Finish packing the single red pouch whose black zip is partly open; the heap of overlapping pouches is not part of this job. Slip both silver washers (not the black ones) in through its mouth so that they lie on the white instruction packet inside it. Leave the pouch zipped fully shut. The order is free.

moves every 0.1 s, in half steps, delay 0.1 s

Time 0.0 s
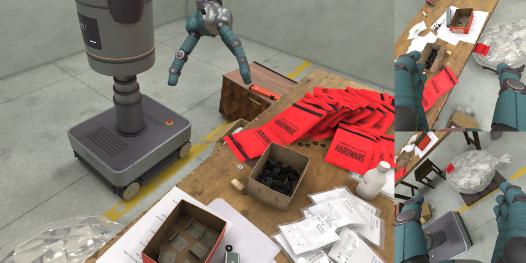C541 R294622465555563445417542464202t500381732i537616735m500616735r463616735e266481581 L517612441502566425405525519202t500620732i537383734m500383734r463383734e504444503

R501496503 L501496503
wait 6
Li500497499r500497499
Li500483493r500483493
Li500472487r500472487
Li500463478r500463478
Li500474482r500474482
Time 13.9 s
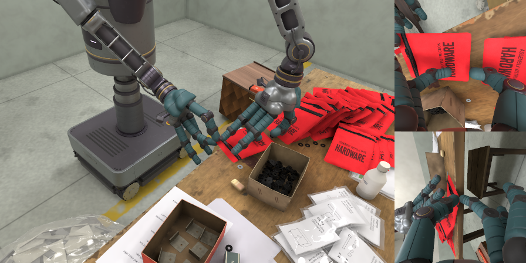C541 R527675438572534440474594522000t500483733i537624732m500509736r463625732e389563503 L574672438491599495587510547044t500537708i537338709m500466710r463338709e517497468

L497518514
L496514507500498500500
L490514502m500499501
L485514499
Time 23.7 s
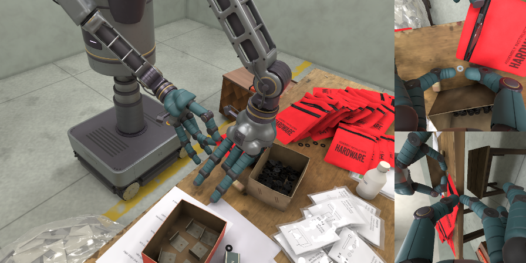C541 R527675438572534440474594522000t500483733i537624732m500509736r463625732e389563503 L549676403494600505574502567021t500526707i537336706m500477710r463336706e489511446

Lt500497501m500504501
Lt500497501m500504501
Lt500497501m500504501
Lt500497501m500504501
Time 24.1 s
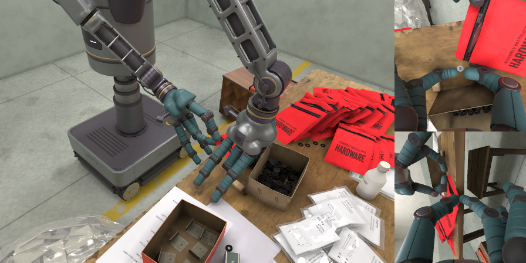C541 R527675438572534440474594522000t500483733i537624732m500509736r463625732e389563503 L549676403494600505574501567013t500523707i537336706m500482710r463336706e489511446

Lt500497501m500504501
Lt500501500i500501501m500501499r500501501
Lt500499499i500508507m500504498r500508507
Li500510508r500510508
Lt500498500i500510508r500510508
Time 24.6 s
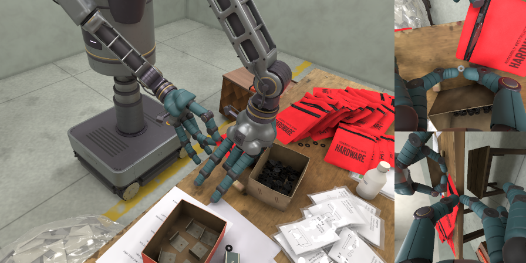C541 R527675438572534440474594522000t500483733i537624732m500509736r463625732e389563503 L549676402493600505574502567011t500523707i537340710m500484710r463339709e489511446

Li500510508r500510508
Li500510507r500510508
Li500511507r500510508
L498502504i500511507r500510508
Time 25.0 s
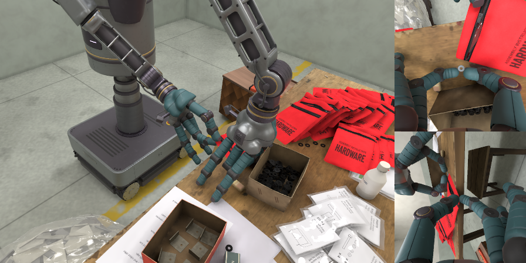C541 R527675438572534440474594522000t500483733i537624732m500509736r463625732e389563503 L548675402493600504575503567011t500523707i537351719m500484710r463344713e490510447

L500496504i500511507r500510508
L502492505i500511507m500504498r500510507
L501488507t500497499i500510506r500509506
L502482505
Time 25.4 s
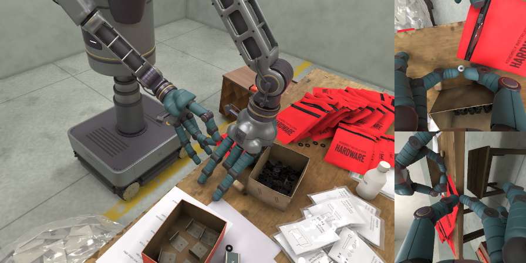C541 R527675438572534440474594522000t500483733i537624732m500509736r463625732e389563503 L548674402492600503575504567010t500523708i537359724m500484710r463350719e490509447

L500472504i500506503r500509506
L499464502i500505502r500509506
L499462502
L500470504
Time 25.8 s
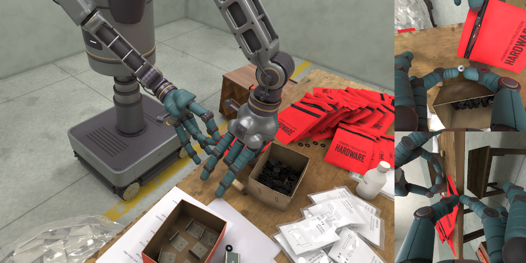C541 R527675438572534440474594522000t500483733i537624732m500509736r463625732e389563503 L549669403493600504574502567010t500523708i537368728m500484710r463361725e488506447

L499484502
hold
hold
hold
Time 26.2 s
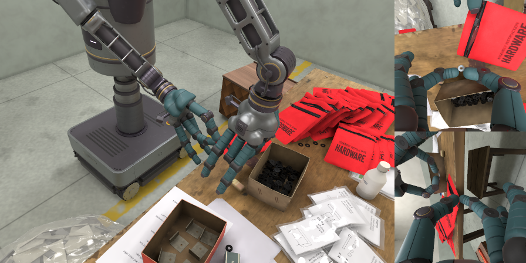C541 R527675438572534440474594522000t500483733i537624732m500509736r463625732e389563503 L548667403493600505574502567010t500523708i537369729m500484710r463363727e487504447

hold
hold
hold
hold
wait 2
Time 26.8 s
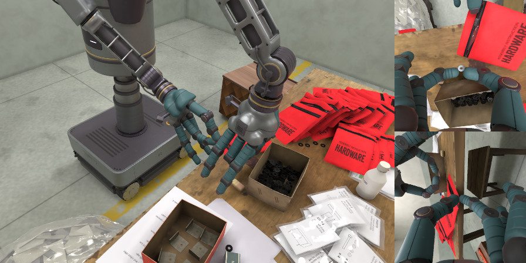C541 R527675438572534440474594522000t500483733i537624732m500509736r463625732e389563503 L548667403493600505574502567010t500523708i537369729m500484710r463363727e487504447

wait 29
R508496502 L499484506496494495500t500496498m500503499e503488504
R516496504 L500472509490488493500
R520496506 L498456512486482488500
R520496506 L498448517484478487500
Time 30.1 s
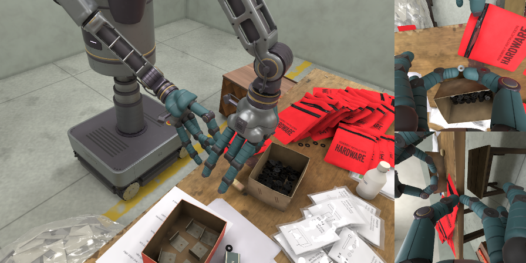C541 R528675438572534440474594522000t500483733i537624732m500509736r463625732e390563504 L549664403496600501571502570010t500522708i537369729m500484711r463363727e486498449

R519494503 L496444516482476486500
R517494502 L500450516486476488500
R510496503 L498460512490482490500
L500472509495488493500
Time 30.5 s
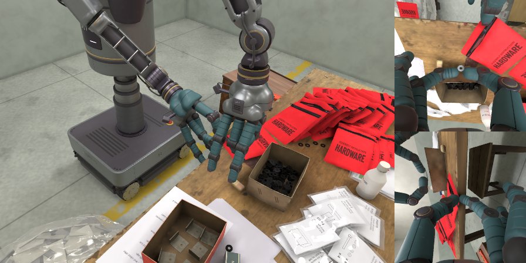C541 R533675438572534440474594522000t500483733i537624732m500509736r463625732e393564505 L549654406507599488557505582010t500522707i537369729m500484711r463363727e482481454

L497486505
L500494504500500500500
hold
hold
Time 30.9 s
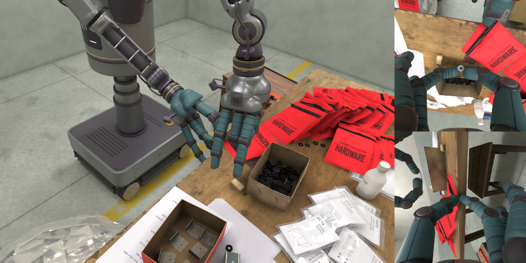C541 R533675438572534440474594522000t500483733i537624732m500509736r463625732e394564505 L549650406511598486553506585010t500522707i537369729m500484711r463363727e481476456

hold
hold
hold
L497496501
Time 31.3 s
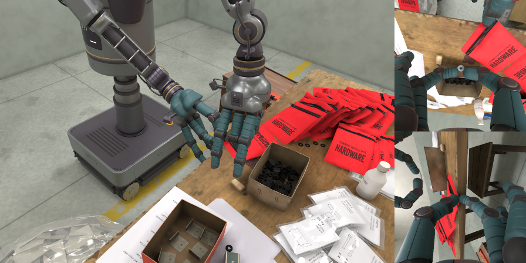C541 R533675438572534440474594522000t500483733i537624732m500509736r463625732e394564505 L549650406511598486553506584010t500522707i537369729m500484711r463363727e481476456

hold
hold
hold
R501496503 L501494507496486503500
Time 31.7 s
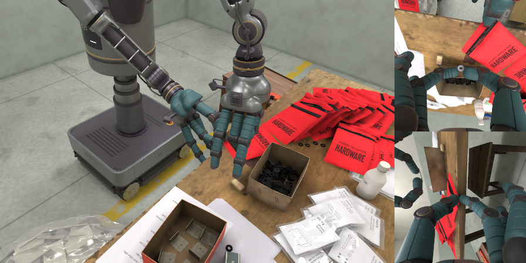C541 R533675438572534440474594522000t500483733i537624732m500509736r463625732e394564505 L548651406511598486553506584010t500522707i537369729m500484711r463363727e480476456

Rt500509496i500508496m500487493r500507497 L499490511492472502500e512496507
Rt500498498i500522488m500502497r500520489 L498486517486460504500e515486515
Rt500489499i500532480m500515498r500529483e510502503 L497482519485450508500e514484516
Rt500486500i500526482m500518499r500523485 L496482520484444509500
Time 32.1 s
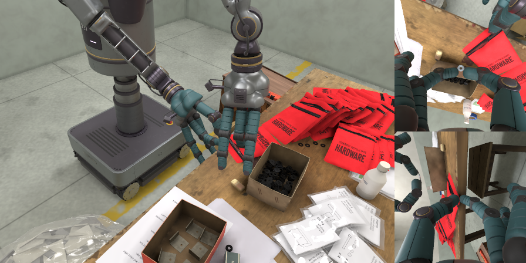C541 R533675438572534440474594522000t500482731i537639725m500511734r463638725e394564505 L548649408513597482531514594010t500522707i537369729m500484711r463363727e482473458

R498494504i500518486m500516501r500518487 L497482519484442509500
R486490513t500495500i500510492m500507501r500512490 L496484520484444509500
R474484523 L497484519485446508500
R472480523 L497486519487454507500e528486524
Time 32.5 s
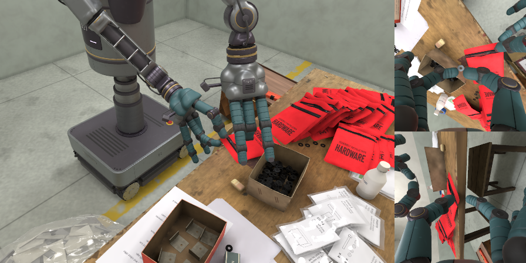C541 R531674440572534440473594522029t500470732i537663707m500528734r463662708e393563504 L548646412517596476486527595010t500522707i537369729m500484711r463363727e485467464

R474482518 L497490514487464507500t500498499m500505498e536490526
R477484517 L501492512488468505500e535494523
R475480516502498501500 L498494512492470507500e514500508
R471478516 L494494511492472507500e486504488
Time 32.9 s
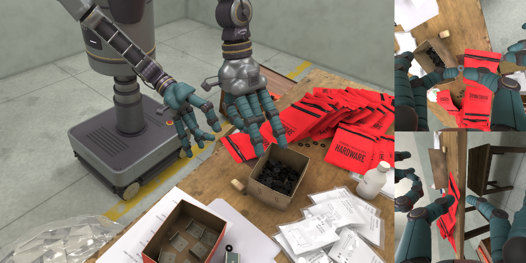C541 R525671444572535440473594522029t500470732i537664707m500528735r463664706e387559502 L547644414521594473458534584010t500522708i537369729m500484711r463363727e492462471

R466476516503498504500 L492496511491474504500e469510474
R468476517503498504500 L494496511492476502500e467510473
R460470519503498504500e478456490 L498494512493470505500e479508484
R441460530503498506500 L499494515491456509500e503502499
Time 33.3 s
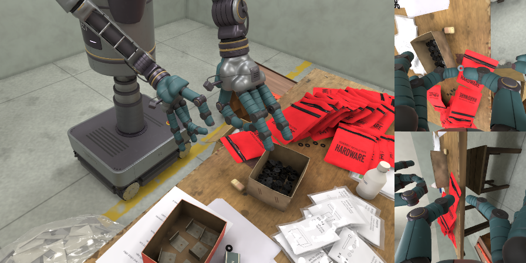C541 R518666448572538442471593524029t500470732i537664707m500528735r463664706e382551500 L547644415523593472440536571010t500522708i537369729m500484711r463363727e486462468

R427448534505498507500 L499494515492446511500e526498514
R426446533507496508500 L499494515492444516500e543496525
R434456530507496508500 L497498514491444518500e555500532
R451464524 L500498513491444518500e557502533
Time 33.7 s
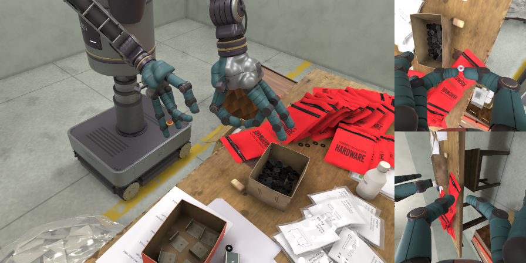C541 R502657454570545445465589528029t500470731i537664707m500528735r463664706e372534498 L547643418525594476413532537010t500522708i537369729m500484711r463363727e488461471

R471478516501498503500 L498500512491444518500e553504528
R487490507 L495502513490438522500
R497496501500500500500 L500504513491442520500
R499496502 L501504512491446518500
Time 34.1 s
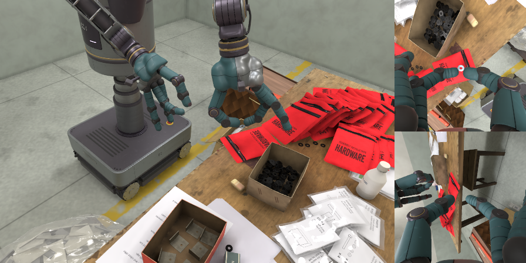C541 R497653457570547446463588528029t500470732i537664707m500528735r463664706e366526498 L547644420522596481403521492010t500522708i537369729m500484711r463363727e497460476

L498506512491442518500
L501504512490442519500
L502506510492444519500
L504508509497446519500
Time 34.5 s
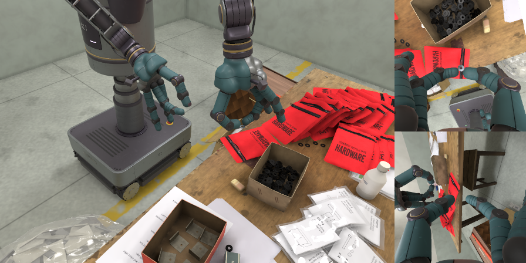C541 R497653457570547446463588528029t500470732i537664707m500528735r463664706e366526498 L547646422517597483414506449010t500522708i537368729m500484711r463363727e503461480

L502510508503446520500
L504512505507446522500
L504514505507446522500e539542498
L506516506507446522500e539544498
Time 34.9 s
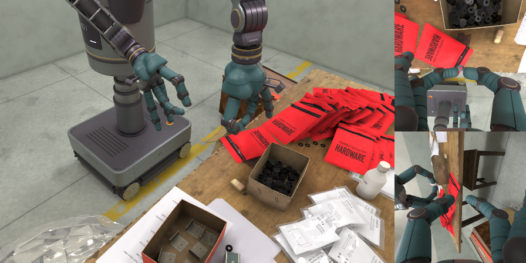C541 R497653457570547446463588528029t500470732i537664707m500528735r463664706e366526498 L547649423507599492444497417010t500522708i537369729m500484711r463363727e509466480

L505516507507446522500e537548495
L504516505507446522500e536548497
L504518505507446522500e536550497
L506518506505446521500e535550498
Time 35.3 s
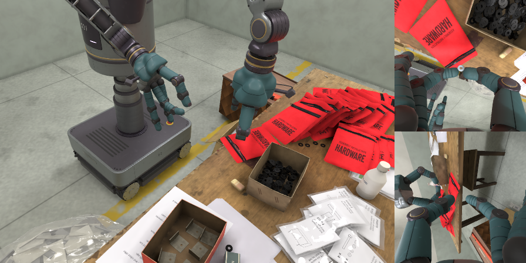C541 R497653457570547446463588528029t500470731i537664707m500528735r463664706e365526498 L547654424492600499486498401010t500522708i537369729m500484711r463363727e516474480

L505524507503446520500e541552504
L501544512498448521500
L499554511492454519500
L499546511491466513500
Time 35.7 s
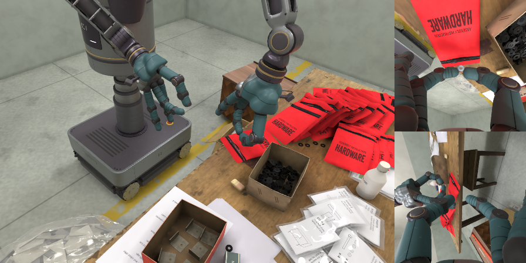C541 R497653457570547446463588528029t500470732i537664707m500528735r463664706e365526498 L547662425477597495527501404010t500522708i537368729m500484711r463363727e524485481

L498526508492478507500
L499508506494490503500
L498498504497498501500
hold
